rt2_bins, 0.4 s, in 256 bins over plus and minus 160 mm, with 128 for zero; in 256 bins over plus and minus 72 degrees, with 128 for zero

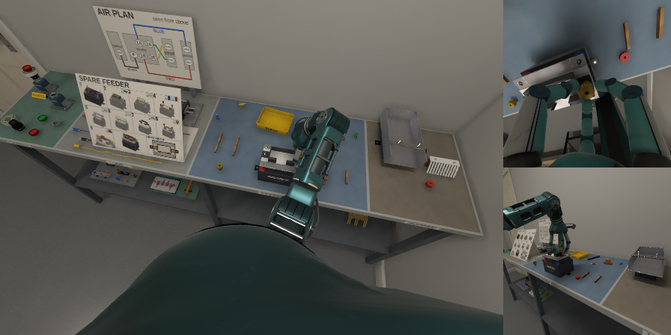R 524 -256 1009, -1 -1 -100, -95 -32 1, 31, tips 0 -24 152, 20 12 153, -21 12 152. Base. Camera 97 -11 1688, 51 -8 -86, -16 -99 0

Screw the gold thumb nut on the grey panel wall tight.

0 129 128 127 128 128 210 220 128 132 128 124 125 128 131 125 128 128 128 128
